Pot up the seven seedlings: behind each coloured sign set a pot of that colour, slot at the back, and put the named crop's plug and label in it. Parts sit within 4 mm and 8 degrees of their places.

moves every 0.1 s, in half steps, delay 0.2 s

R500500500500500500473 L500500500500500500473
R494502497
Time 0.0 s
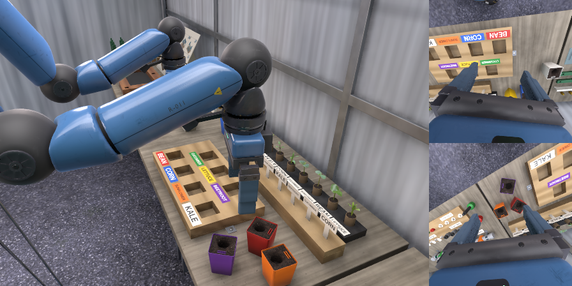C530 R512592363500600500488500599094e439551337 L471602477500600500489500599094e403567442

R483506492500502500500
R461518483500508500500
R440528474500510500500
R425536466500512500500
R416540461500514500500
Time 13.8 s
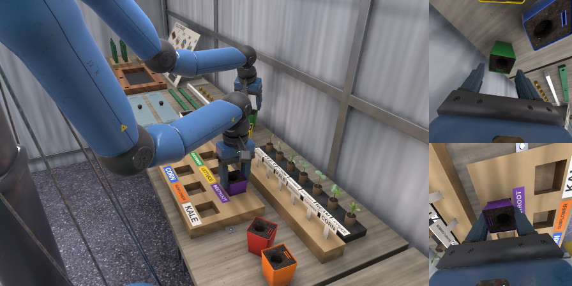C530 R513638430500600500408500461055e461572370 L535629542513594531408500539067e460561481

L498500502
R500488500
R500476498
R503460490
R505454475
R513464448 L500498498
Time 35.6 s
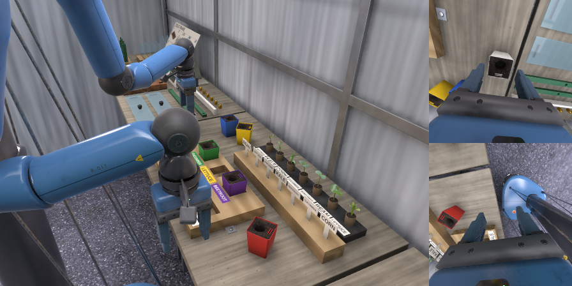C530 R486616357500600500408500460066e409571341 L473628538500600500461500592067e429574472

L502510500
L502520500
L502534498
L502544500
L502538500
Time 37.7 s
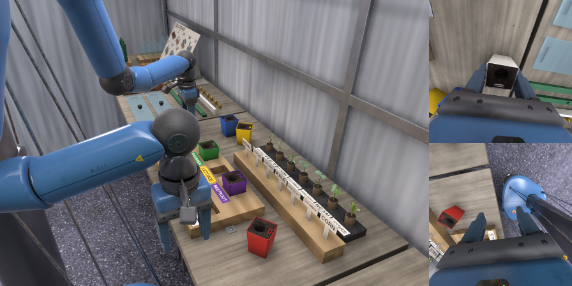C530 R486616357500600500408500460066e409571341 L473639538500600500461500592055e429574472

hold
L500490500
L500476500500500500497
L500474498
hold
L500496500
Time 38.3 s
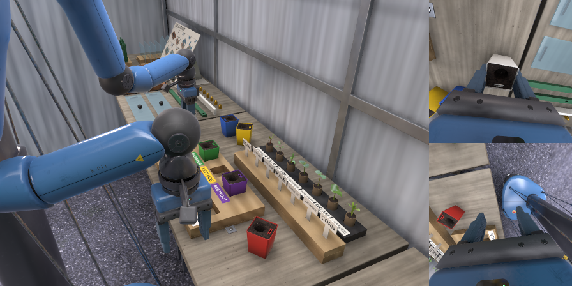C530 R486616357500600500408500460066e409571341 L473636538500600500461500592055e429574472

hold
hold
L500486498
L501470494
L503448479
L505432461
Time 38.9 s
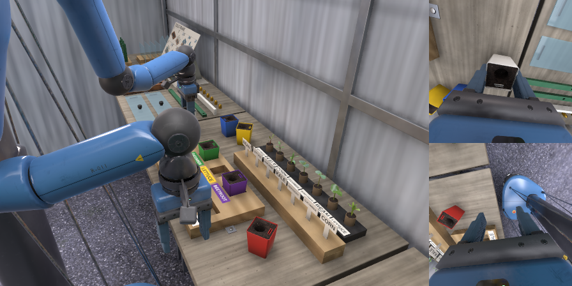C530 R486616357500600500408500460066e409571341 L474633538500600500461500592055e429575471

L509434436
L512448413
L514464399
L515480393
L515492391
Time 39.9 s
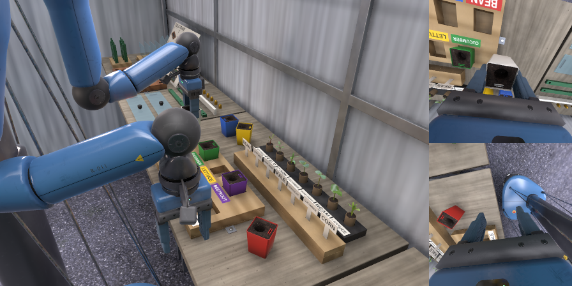C530 R486616357500600500408500460066e409571341 L481616492500600501461499592055e414577451

L517502391
L517500391
L517500391
L517502391
L517502391
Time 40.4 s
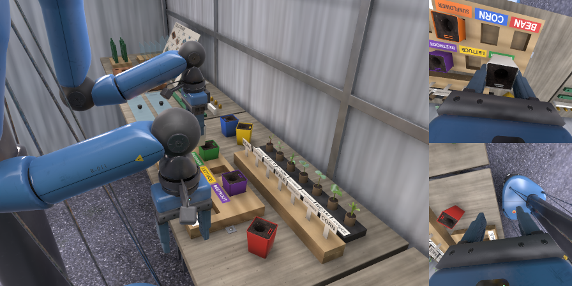C530 R486616357500600500408500460066e409571341 L486616463500600501461499592055e409577452

L517500391
L517500389
L517502389
L517510391
L518520395
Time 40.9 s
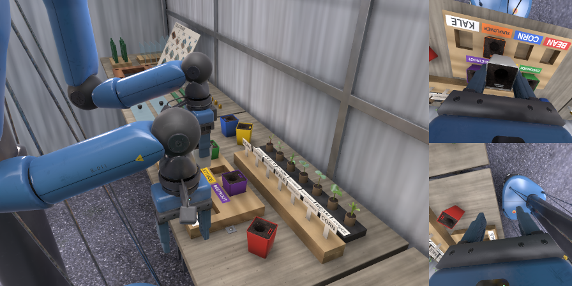C530 R486616357500600500408500460066e409571341 L491616433500600501461499592055e417577453

L514538411
L511552432
L507548461
L502534486
L499518496
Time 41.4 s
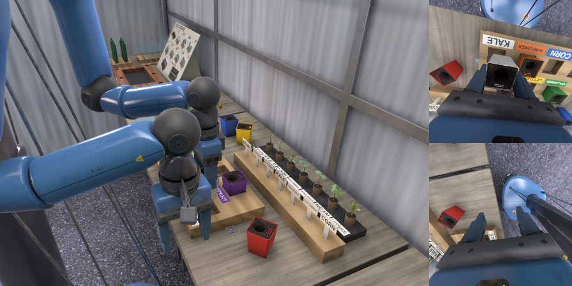C530 R486616357500600500408500460066e409571341 L495625410500600501461499592055e426577448

hold
hold
hold
L500510500
L500522500
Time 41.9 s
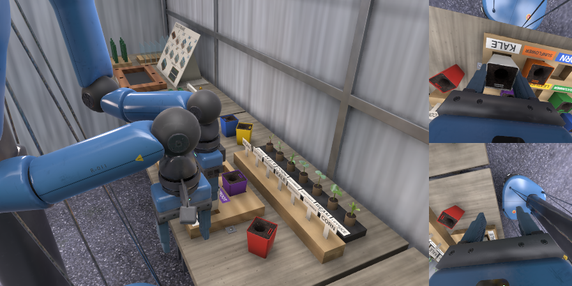C530 R486616357500600500408500460066e409571341 L495628409500600500461500592055e425577448

L500532500
L500536500
L500530500
L500522500
hold
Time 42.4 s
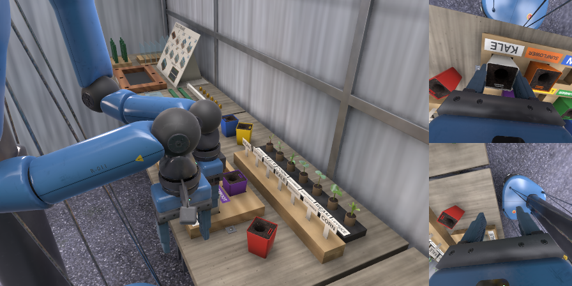C530 R486616357500600500408500460066e409571341 L495636409500600500461500592055e425577448

L500502500
hold
hold
L500500500500500500512
hold
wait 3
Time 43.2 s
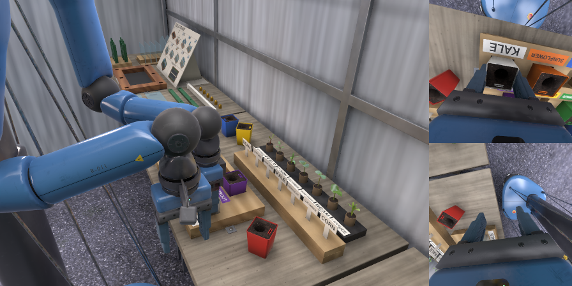C530 R486616357500600500408500460066e409571341 L495638409500600500461500592056e425577448

hold
L500494500
L500482500
L500468500
L502454498500502500500
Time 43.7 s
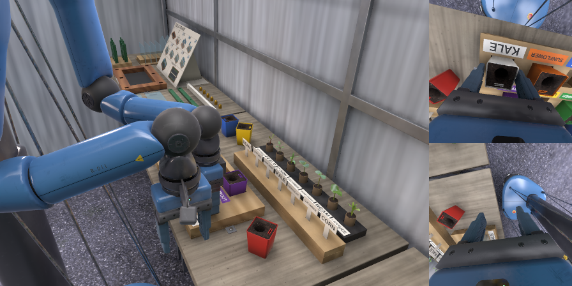C530 R486616357500600500408500460066e409571341 L495636409500600500461500592067e425577448

L516456486500514500500
L536472469500532500500
L556488454500546500500
L569498444500556500500
L574500439500562500500
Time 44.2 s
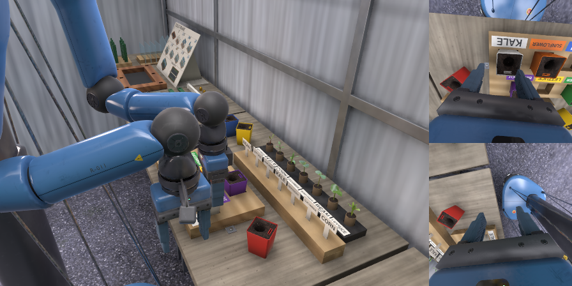C530 R486616357500600500408500460066e409571341 L502628403500600500481500598067e433575443

L574502439500562500500
L571502442500560500500
L563500447500556500500
L551498459500544498500
L533500473500528498500
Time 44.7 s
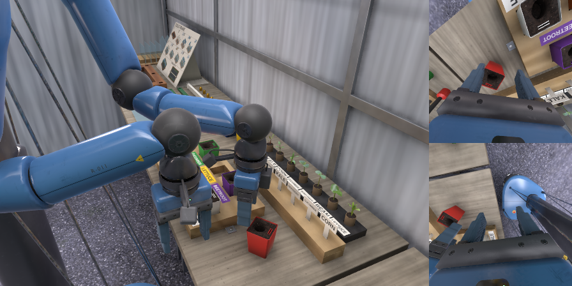C530 R486616357500600500408500460066e409571341 L522628387499600500538500593067e455565429

L516500486500516500500
hold
L502498500
hold
hold
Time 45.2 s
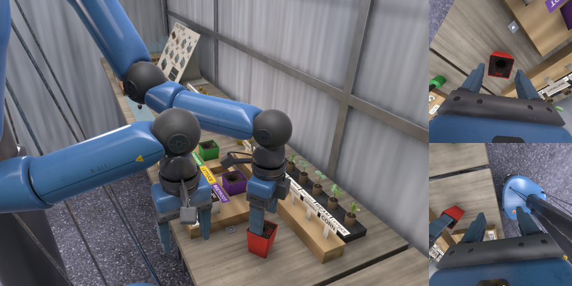C530 R486616357500600500408500460066e409571341 L527628383500600501551500586067e460561425

L500510500
L500522500498500498500
L500536498
L498546500500502500500
L500538500
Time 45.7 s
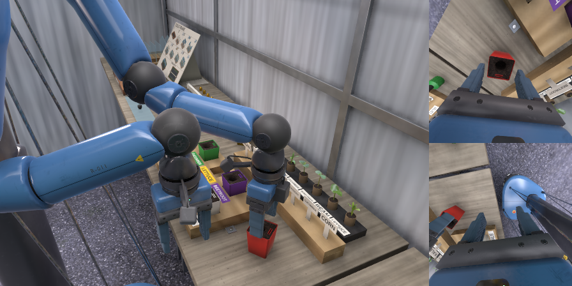C530 R486616357500600500408500460066e409571341 L527633383500600500551500586067e460561425

L500524500
L500510500
hold
hold
L500500500500500500497
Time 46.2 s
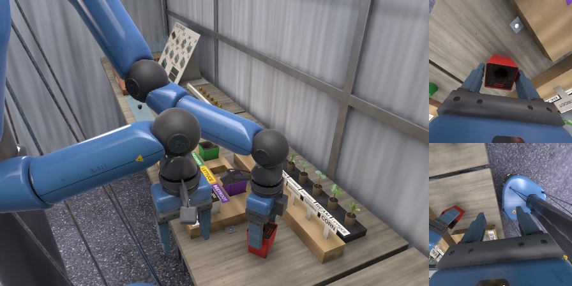C530 R486616357500600500408500460066e409571341 L527639383500600500552500586067e462560424

hold
hold
L500500500500500500497
hold
L498498500500500500497
hold
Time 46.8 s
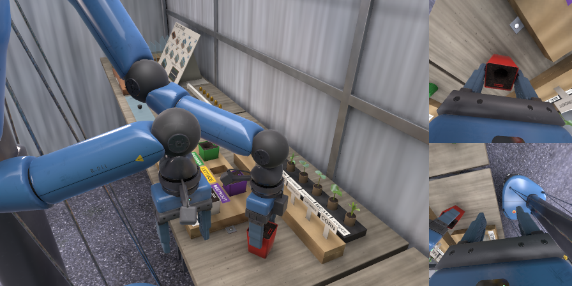C530 R486616357500600500408500460066e409571341 L527639383500600500552500586061e462560424

L500500500500500500497
hold
L500500500500500500497
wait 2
L500498500500500500497
L500484500
L500472500
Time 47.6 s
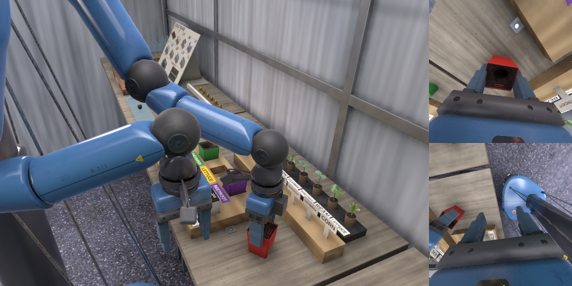C530 R486616357500600500408500460066e409571341 L527639383500600500552500586055e462560424

L500478500
hold
L500498500
hold
L498498500
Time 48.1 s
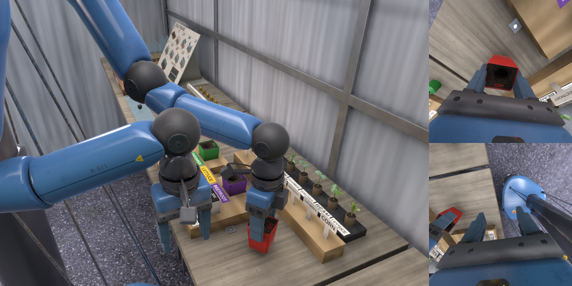C530 R486616357500600500408500460066e409571341 L527635383500600500552500586055e461561425

L495490507500496500500
L488482518500494500500
L479466535500490500500
L469452551500486500500
L459446564500482500500
L452448573500478500500
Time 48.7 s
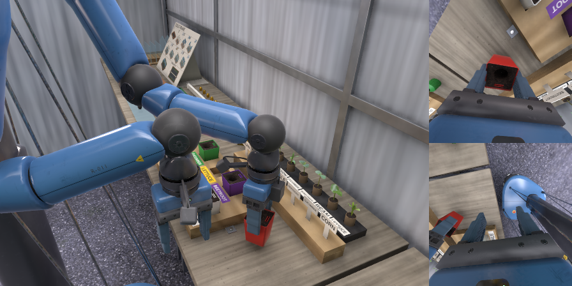C530 R486616357500600500408500460066e409571341 L524629388500600500546500589055e454567431

L449454580500476500500
L447464582500476502500
L445474584500476502500
L445484586502474500500
L444492589502474500500
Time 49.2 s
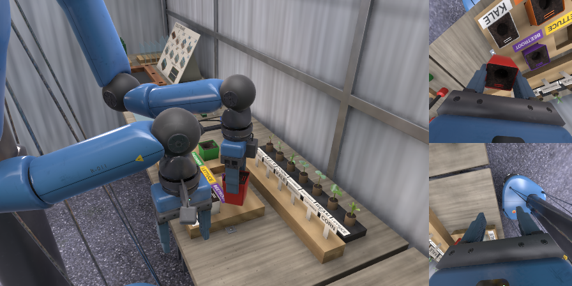C530 R486616357500600500408500460066e409571341 L510617409500600499527501596055e437575444

L444498591500474502500
L444500591500474502500
L442502589502474502500
L442504589502474500500
L444506589500474500500
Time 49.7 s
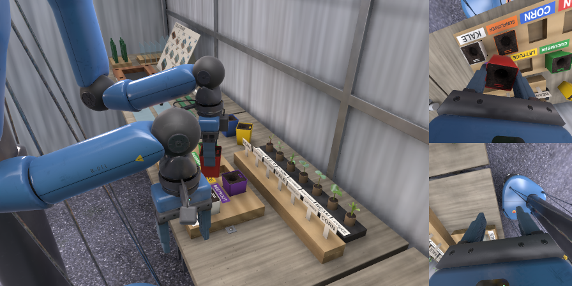C530 R486616357500600500408500460066e409571341 L494616433500600499502501600055e417577453

L446512588500474500500
L446520588502474500500
L445528586502474502500
L447534584502476502500
L452536575502478500500
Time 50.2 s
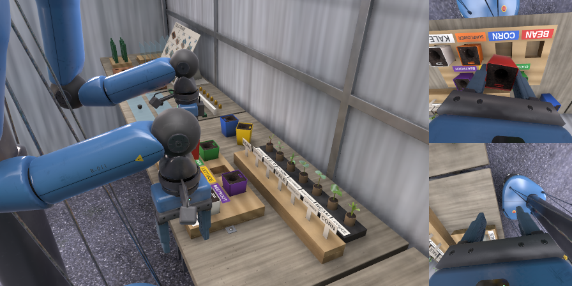C530 R486616357500600500408500460066e409571341 L478619457501600499478501598055e398575451

L459536566502480500500
L470530547502486500500
L482520529502492500500
L492510515
hold
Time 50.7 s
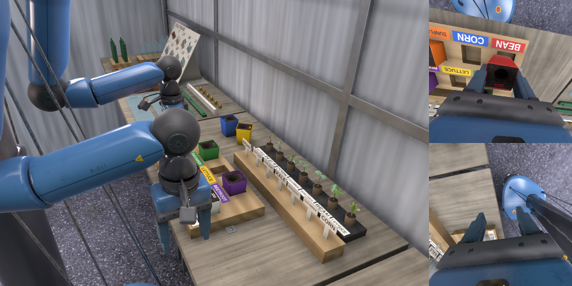C530 R486616357500600500408500460066e409571341 L467628474501600500461501592055e393574442

L500500500500500502500
hold
hold
L500508500
L500520500
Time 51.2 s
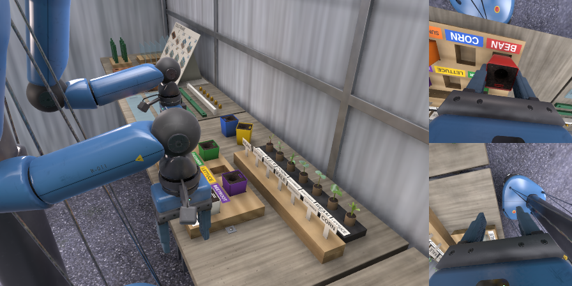C530 R486616357500600500408500460066e409571341 L466628475500600500460500592055e393574442

L500532500
L500536500
L500530500
L500520500
L500510500
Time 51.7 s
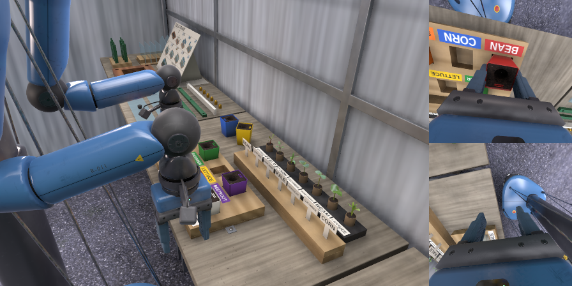C530 R486616357500600500408500460066e409571341 L466636475500600500460500592055e393574443

hold
hold
L500500500500500500512
hold
hold
hold
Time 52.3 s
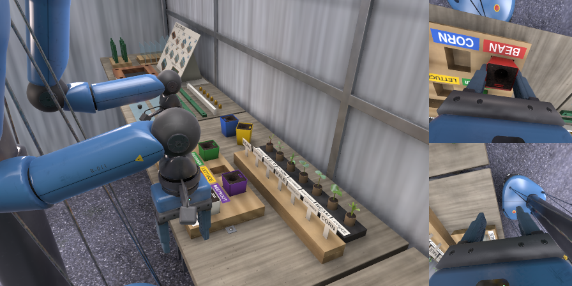C530 R486616357500600500408500460066e409571341 L467638475500600500460500592055e394574443

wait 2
L500498500
L500486500
L500472502
L503458504500502500500
L510452511500510500500
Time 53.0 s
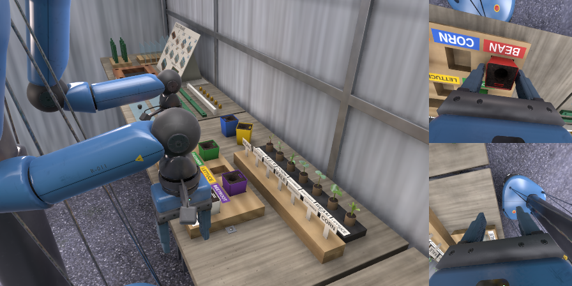C530 R486616357500600500408500460066e409571341 L467636475500600500460500592067e393574442

L531466532500528500500
L550484552500546500500
L562496566500558500500
L569500575500564500500
L571502577500568500500
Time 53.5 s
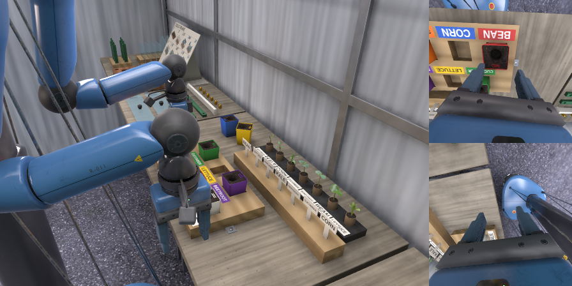C530 R486616357500600500408500460066e409571341 L474627483501600500486500599067e406576447

L571502577500568500500
L571500577502568500500
L571500577502568500500
L571500575502568500500
L571500575500568500500
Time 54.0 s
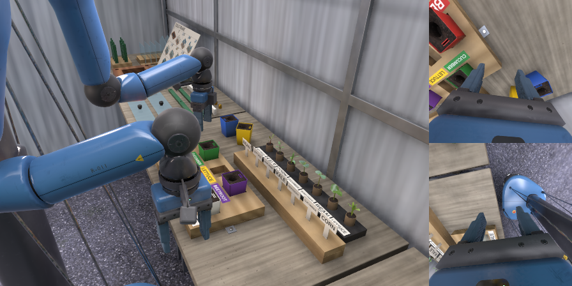C530 R486616357500600500408500460066e409571341 L494628505500600499548500588067e430576462

L567500571500564500500
L557500563502556498500
L541500545502540498500
L526498527502526500500
L512498512
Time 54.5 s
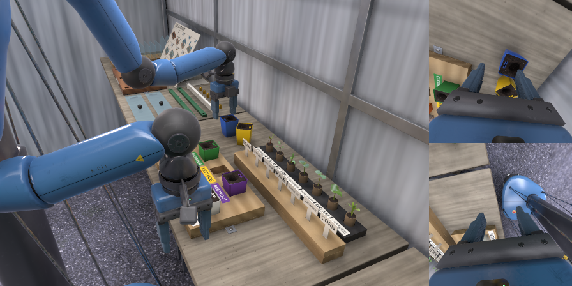C530 R486616357500600500408500460066e409571341 L511628524500600499588500547067e448568477

L502498502500502498500
L498500498
L500500500500500500500
L500500500
L500502500
